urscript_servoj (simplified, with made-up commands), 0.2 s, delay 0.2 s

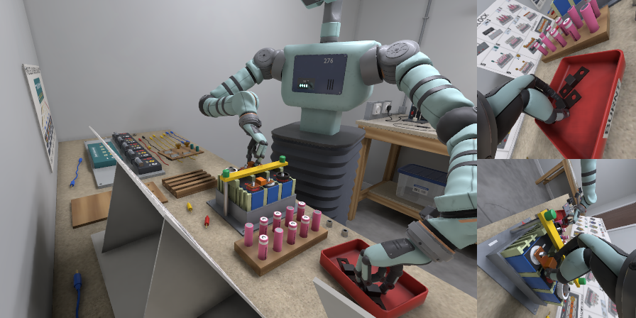R joints 39 42 -53 123 59 -73 18, 395 -49 120, 32 -5 -95, 29 95 5, 10, tips 12 23 104, 13 53 105, 5 37 53. L joints 44 44 -38 48 117 -70 -51, 557 330 20, 0 0 -100, -51 86 0, 12, tips 14 -23 105, 13 -56 106, 6 -37 53. Torso joints 354. Base. Camera 966 331 378, -75 -57 -34, -61 79 2
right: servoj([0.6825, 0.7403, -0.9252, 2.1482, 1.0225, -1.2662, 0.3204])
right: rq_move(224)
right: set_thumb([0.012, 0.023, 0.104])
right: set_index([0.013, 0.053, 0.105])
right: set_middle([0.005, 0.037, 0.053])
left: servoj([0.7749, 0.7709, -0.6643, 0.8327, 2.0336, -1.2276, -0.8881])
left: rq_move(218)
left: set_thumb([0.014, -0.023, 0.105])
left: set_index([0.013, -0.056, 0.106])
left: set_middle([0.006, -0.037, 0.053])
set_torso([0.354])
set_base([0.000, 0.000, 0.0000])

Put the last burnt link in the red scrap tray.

right: servoj([0.6780, 0.7395, -0.9273, 2.1441, 1.0155, -1.2591, 0.3147])
right: rq_move(255)
right: set_thumb([0.013, 0.039, 0.099])
right: set_index([0.015, 0.039, 0.100])
left: servoj([0.7762, 0.7730, -0.6635, 0.8334, 2.0350, -1.2305, -0.8828])
left: rq_move(192)
left: set_thumb([0.013, -0.017, 0.105])
left: set_index([0.014, -0.062, 0.106])
left: set_middle([0.006, -0.036, 0.058])
set_base([0.000, 0.000, 0.0001])
